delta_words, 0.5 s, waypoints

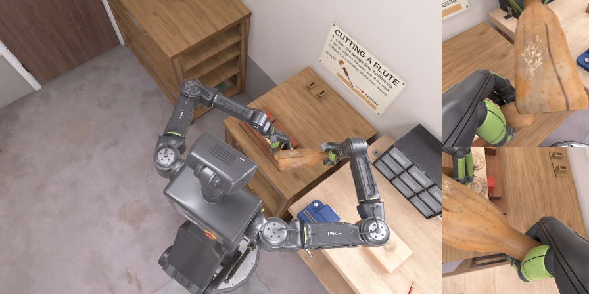R 416 1255 499, -11 92 -37, 0 37 93, 0, tips 14 47 120, 21 46 124, 4 44 122, -12 47 122, -27 49 109. L 230 1296 555, 1 89 -45, -94 -14 -30, 28, tips -8 -24 120, 22 -63 124, 5 -69 125, -12 -73 122, -28 -69 109. Base. Camera 2278, -2 91 42, 100 2 0

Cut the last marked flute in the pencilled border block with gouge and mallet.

R right 6 up 52 near 82 tipnear 3 ccw 12 tipleft 6t508536475i496472483m501492495l500499500 L up 2 near 8 tipaway 0 close 11t521463489i498514495m499510497r500506499l500504500 B499500499
